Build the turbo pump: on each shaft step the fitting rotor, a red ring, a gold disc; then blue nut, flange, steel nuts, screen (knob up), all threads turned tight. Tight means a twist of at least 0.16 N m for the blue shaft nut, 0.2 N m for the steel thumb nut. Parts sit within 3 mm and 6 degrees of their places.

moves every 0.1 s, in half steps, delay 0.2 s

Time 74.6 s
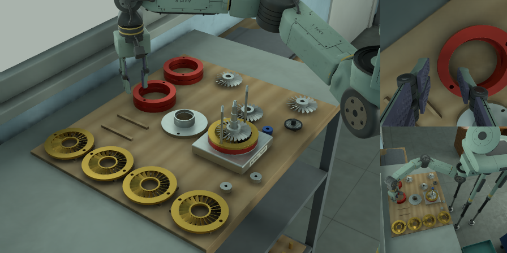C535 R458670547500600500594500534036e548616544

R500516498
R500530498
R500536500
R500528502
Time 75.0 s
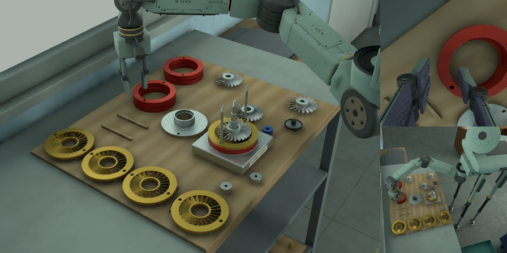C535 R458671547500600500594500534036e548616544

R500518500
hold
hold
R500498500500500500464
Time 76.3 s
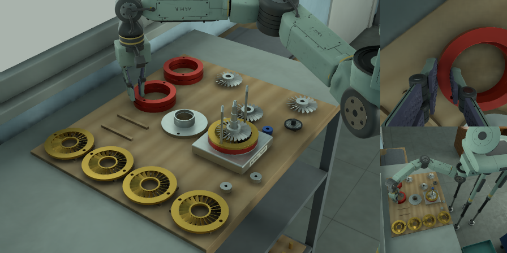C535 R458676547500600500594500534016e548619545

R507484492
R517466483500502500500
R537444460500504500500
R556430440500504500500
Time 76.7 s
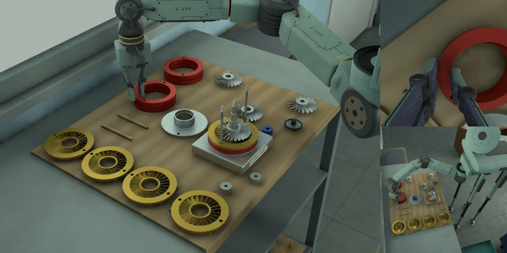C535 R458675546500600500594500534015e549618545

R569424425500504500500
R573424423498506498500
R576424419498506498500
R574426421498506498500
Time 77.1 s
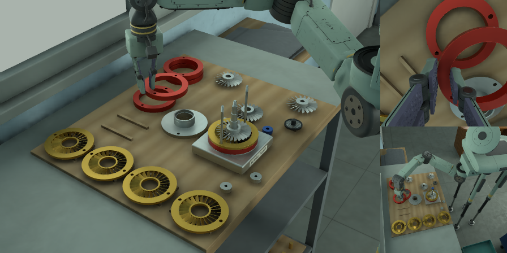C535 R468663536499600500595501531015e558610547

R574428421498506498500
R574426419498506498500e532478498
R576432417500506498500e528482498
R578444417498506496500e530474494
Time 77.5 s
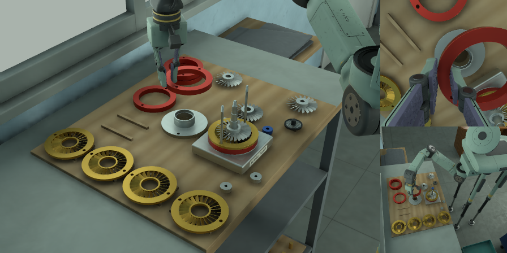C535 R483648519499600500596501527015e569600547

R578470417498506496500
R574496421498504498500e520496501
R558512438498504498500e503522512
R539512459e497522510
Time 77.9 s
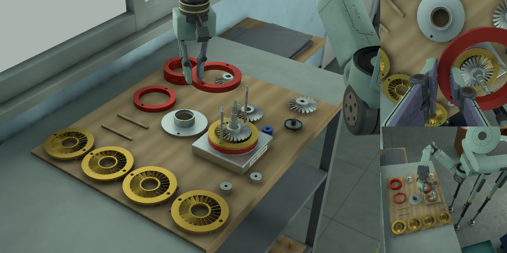C535 R499637502499600500597501522015e576595546

R520508477e496510504
Re498502500
R500498498500500500500
hold
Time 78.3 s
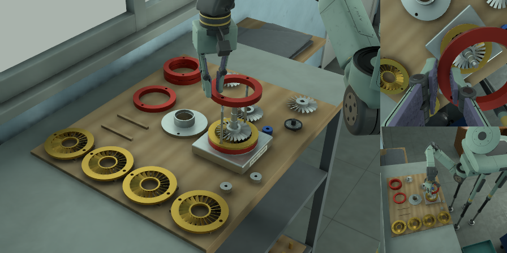C535 R508639492500600500598500520015e577598548

hold
hold
hold
hold
R500502502500500498500
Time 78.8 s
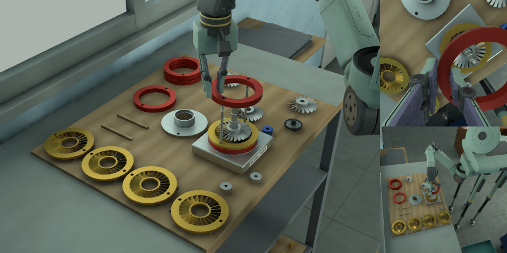C535 R508639492500600500598501520015e577598547

R500504502
R500508500
R500508498
R500510500
R500510500
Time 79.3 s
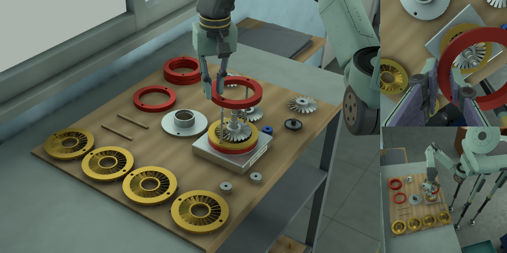C535 R508640492500600500598500520015e576599548

R500510500
R500510500
R500510500
R500510500
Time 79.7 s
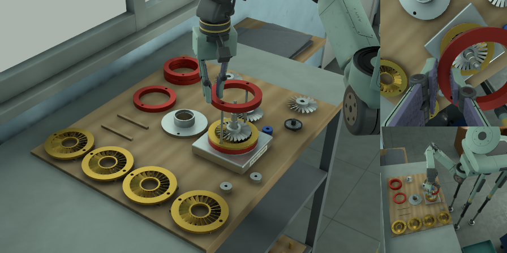C535 R508643492500600500598500521015e576600548

R500510500
R500506500
hold
hold
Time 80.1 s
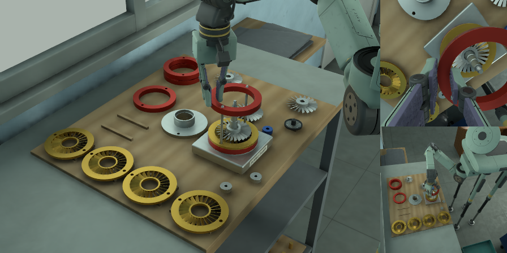C535 R508645492500600500598500520015e576601549

R502510500
R502524500
R500540500
R500552500
R500560500
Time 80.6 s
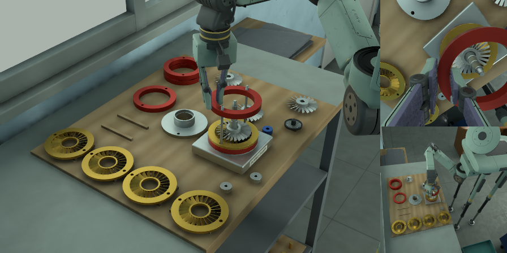C535 R508647492500600500598500521015e576602549

R500562500
R500554500
R500540500
R500526500
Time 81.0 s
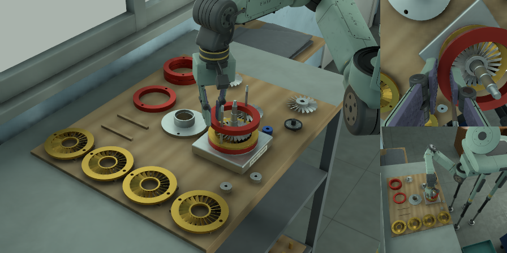C535 R508659492500600500598500521015e576607551

R500516500
hold
hold
hold
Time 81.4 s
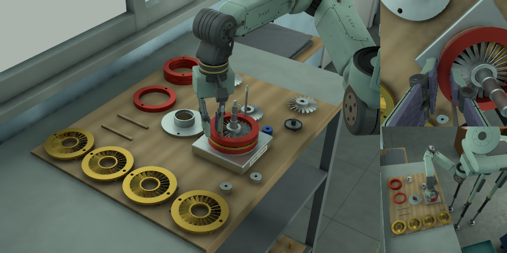C535 R508666492500600500598500520015e575610552

R500500500500500500510
hold
hold
hold
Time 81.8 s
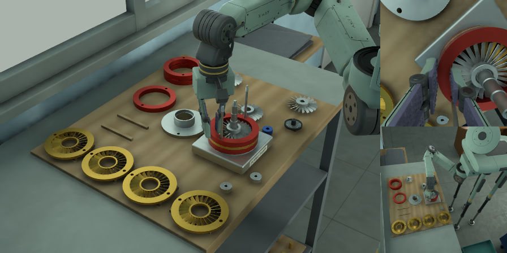C535 R508666492500600500598500521016e575610552

hold
hold
R502490500
R502472500
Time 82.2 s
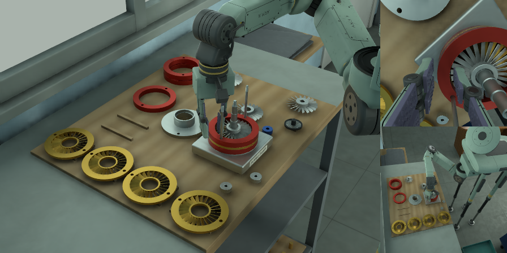C535 R508666492500600500598500520026e575610552

R500446500
R500420500
R500402500
R500394500500498500500
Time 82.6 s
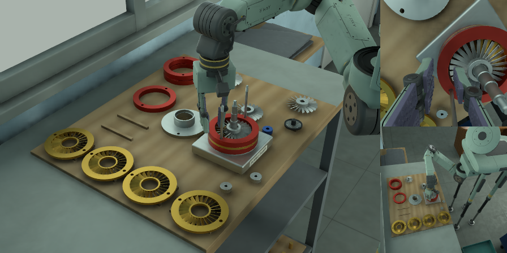C535 R508661492500600500598500521026e576607551

R492404495500492500540
R481430487502486500540
R462468475502482500540
R442506462504480500540
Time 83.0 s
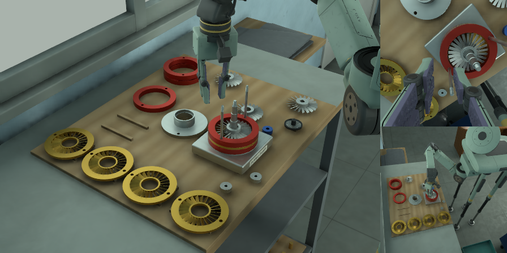C535 R507640492500600500597500523026e576600548

R427540455504476500540
R419564448504472502540e412512472
R421578449502472502540
R425588451502472502540
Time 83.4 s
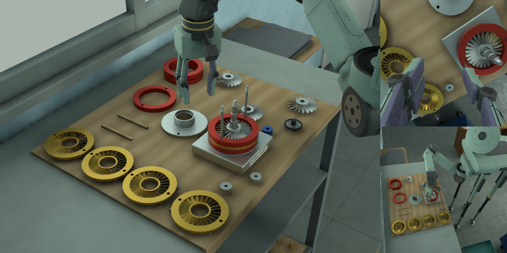C535 R497639485500600502593500537055e562598543

R427594453502470504540
R429594453504470504539
R433590455504472504500
R439584460502474504500
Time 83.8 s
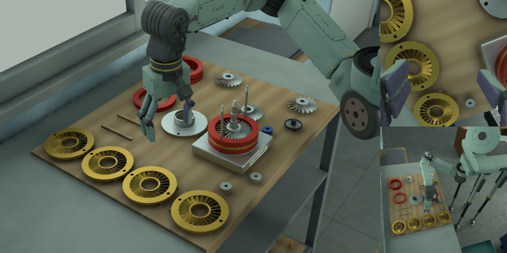C535 R481657475499600503584499555090e544604538

R450566469500480504500
R463548477500486504500
R479528487500492504500
R490514493
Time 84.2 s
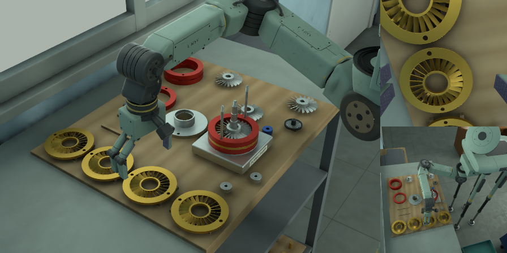C535 R468673467497600505573499569120e531613531

hold
R500500500500500500500
hold
hold
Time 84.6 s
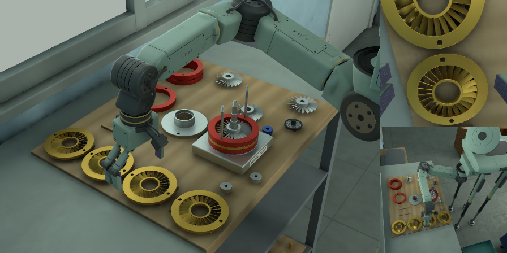C535 R466677465495600505570500571120e529615530

hold
R502514502
R506526504
R506532502500498500500
R504528500
R506520494
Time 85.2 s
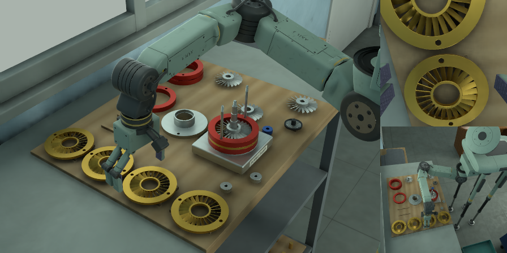C535 R466679466495600505570500571120e529616530

R511512493
R511504493
R508502495
hold
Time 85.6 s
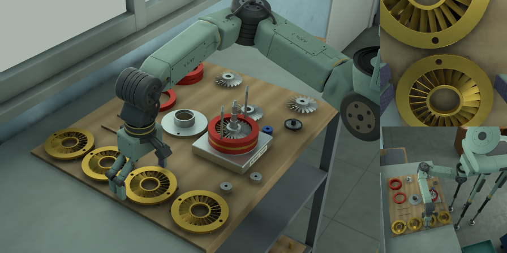C535 R468684465495600505569500572120e529618531

R502500498
hold
R500500500500500500485
R500500500
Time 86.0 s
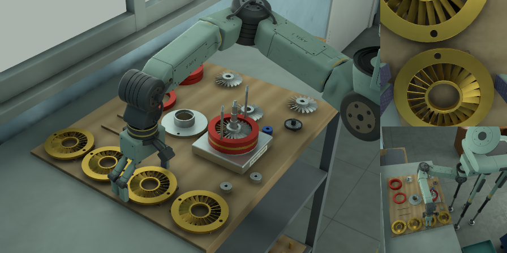C535 R469684464495600505569500572120e529618531

hold
hold
hold
hold
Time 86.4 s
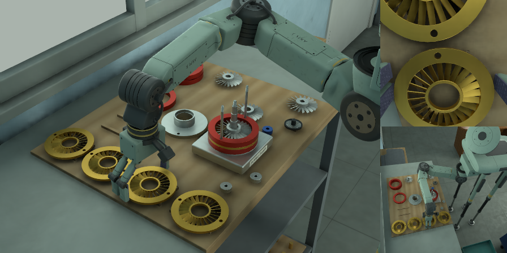C535 R469684464495600505569500572118e529618531

hold
hold
hold
hold
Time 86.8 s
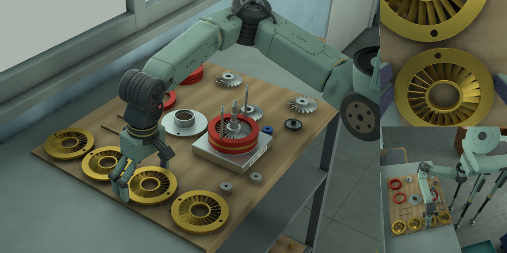C535 R469684464495600505569500572117e529618531

R504484502500504500500
R508466505500510500500
R519446511500522500500
R531434518500536500500
R538430525500542500500
R540430527500544498500
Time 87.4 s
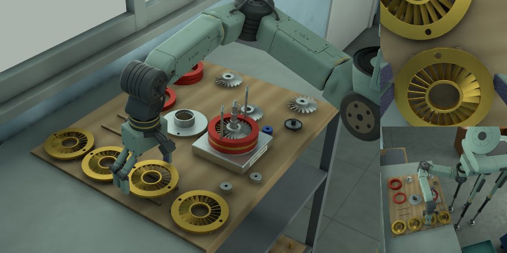C535 R471678465495600505575500566117e531614532

R540432527500546498500
R542432527500546498500e537474517
R544430527500546498500e535488520
R542432527500544498500e537484517
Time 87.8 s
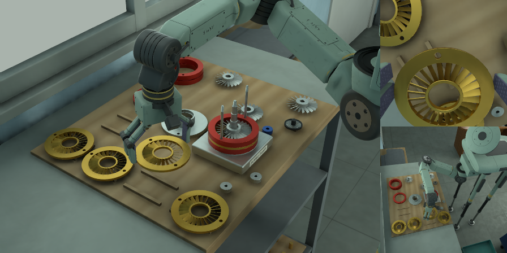C535 R479664470497600506592500540117e540605535

R544432529500546498500
R550436531500548500500
R567452543500554500500
R584474556500560498500
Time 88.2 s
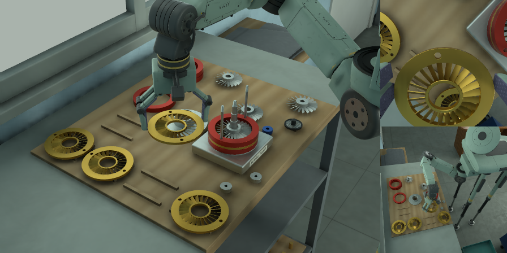C535 R488649476499600507600500508117e548600538

R598490563500562498500e603508543
R602498565500562498500e605526545
R596506563498560498500
R583512554498554498500
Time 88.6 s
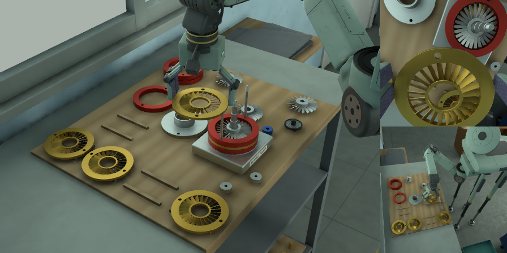C535 R504642486501600507595501468117e567596544

R562514538500540498500
R542512527500528498500
R519508513500514498500
hold
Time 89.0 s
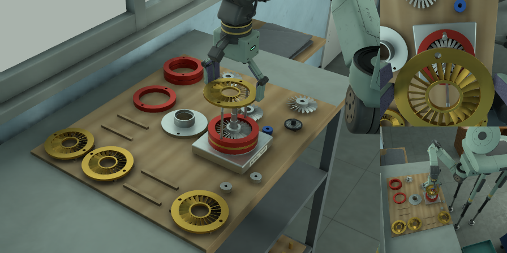C535 R522644497504600505576501435117e589600549

R500500500
hold
hold
R500500500
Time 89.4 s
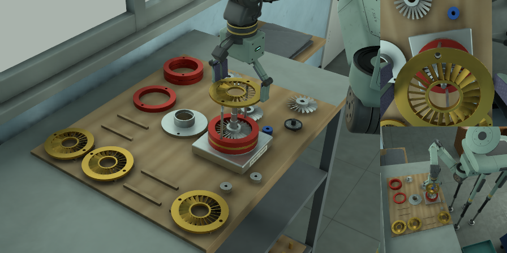C535 R524645499505600505572500430117e592600549

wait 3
R500502500
R498504500
R500508500
R500510500
R500512500
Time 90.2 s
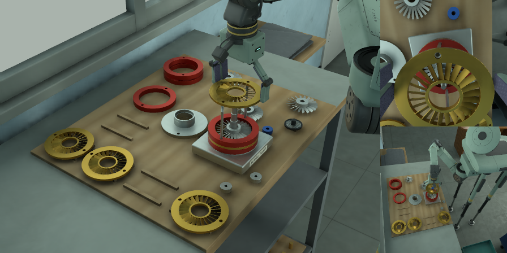C535 R524646499505600505572500430117e592600550

R500510500
R500510500
R500510500
R500512498
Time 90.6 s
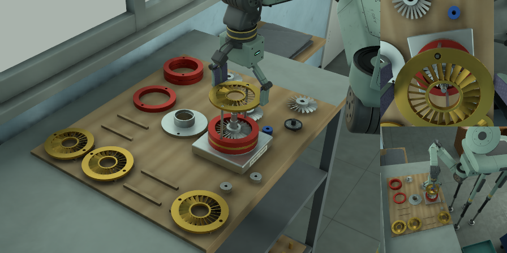C535 R524648499505600505572500430117e592601550

R500512498
R500510500
R500506500
R500504500
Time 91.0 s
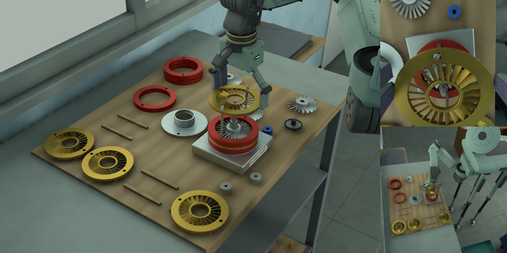C535 R524651498505600505572500430117e592602550

hold
hold
R500500500
R500498500
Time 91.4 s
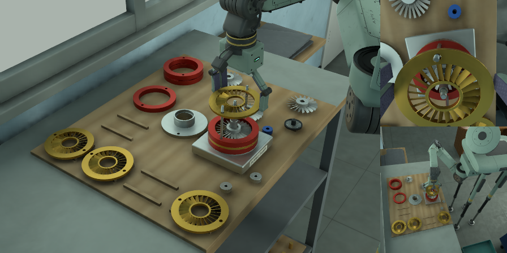C535 R524651498505600505572500430117e592602550

R500494500
R500492500
hold
hold
hold
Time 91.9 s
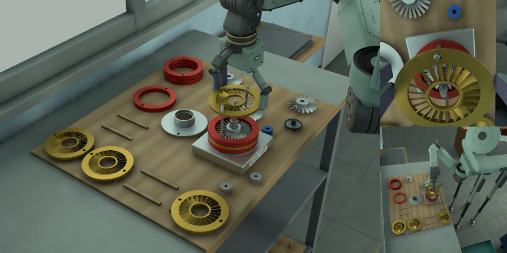C535 R524651498505600505572500430117e592602550

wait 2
R500500500498500502500
R500500500496500506500
R500500502491500507500
R500500502491500507500
R500504502494500506500
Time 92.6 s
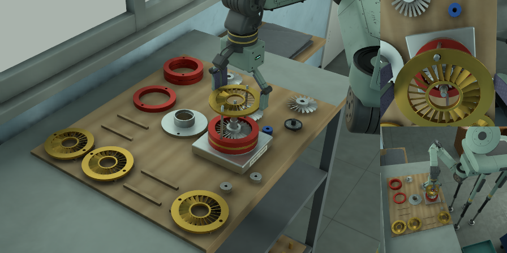C535 R524651498502600503572500430117e593603551

R500506500
R500506500
R500504500500500500500
hold
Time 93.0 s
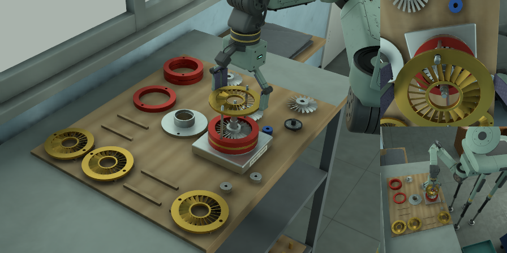C535 R524651499499600499572500430117e596607552

hold
hold
R500512500
R500528500
R500550500
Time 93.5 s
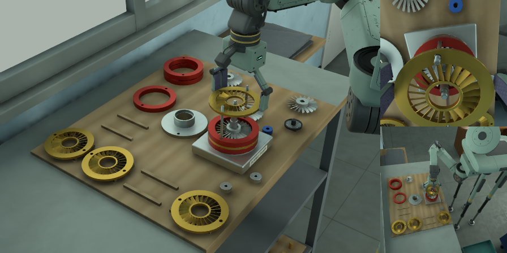C535 R524652499499600499572500430117e596607552

R500562500
R502562500
R500550500
R500536500
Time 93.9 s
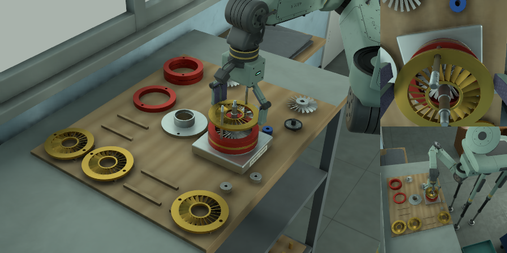C535 R524663499499600499572500430117e596611553

R500522500
R500510500
hold
hold
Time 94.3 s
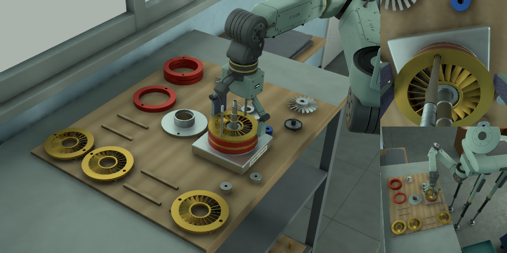C535 R524669499499600499572500430117e596614554

R500500500
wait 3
R500500500500500500510
hold
R502500502
R506498506
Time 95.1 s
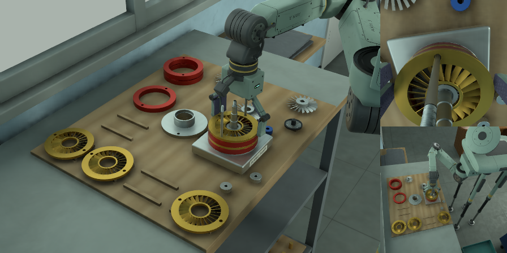C535 R524669499499600499572500430119e596615554

R507488509
R504472504
R502452502
R500426500
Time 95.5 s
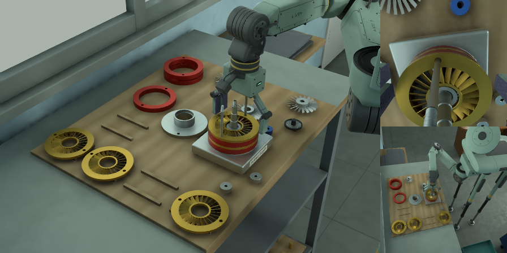C535 R525668500499600499572500430120e598615554

R500404500
R498390500
R500396504500498500460
R505420516500496498460
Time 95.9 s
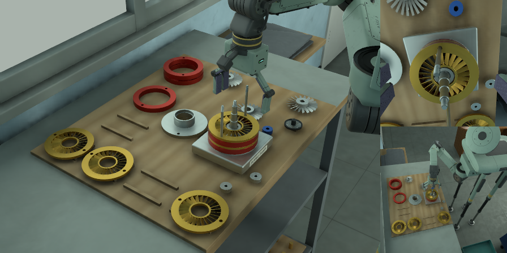C535 R525651500499600499572500430120e598609553

R510450535500496498460
R514486561500494498460e540510501
R517522577500494500460e562516496
R519558575502492500460e562532500
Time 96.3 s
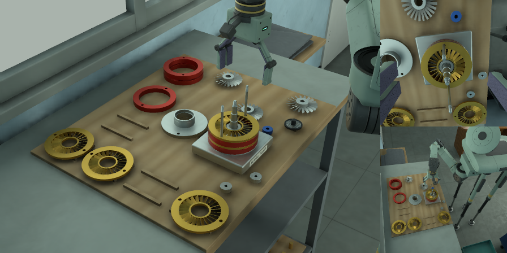C535 R526637505499600499573500432104e599603550

R517586567502492500460e560530496
R514602561502492498500e554536500
R514604557502492498500e544546503
R513594551502492500500
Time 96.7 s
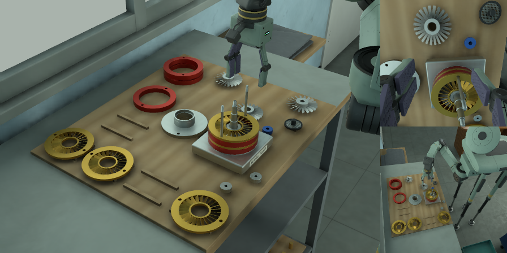C535 R530650520500600499577500436067e611609550

R511580543502494500500
R508558531502496500500
R505536520
R501516510
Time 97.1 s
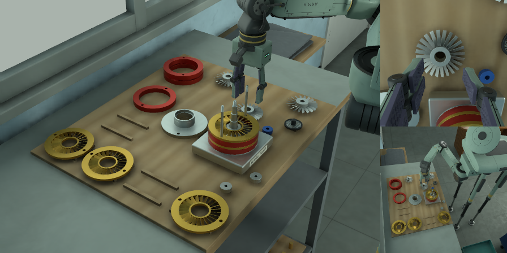C535 R533668530500600499580499440050e619619551

hold
hold
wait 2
R500516498
R500532498
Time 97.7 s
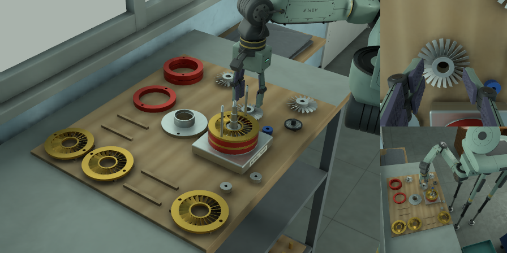C535 R533672532500600500580500440050e620622551

R500536500
R500530500
R500516500
hold
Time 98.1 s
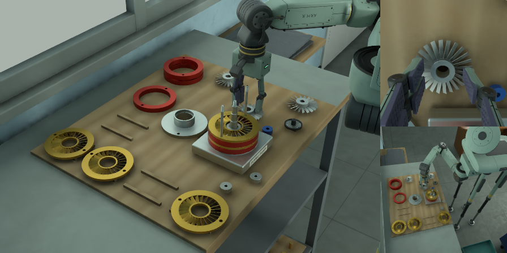C535 R533677532500600500580500440050e620624551

hold
R500500500500500500472
hold
hold
hold
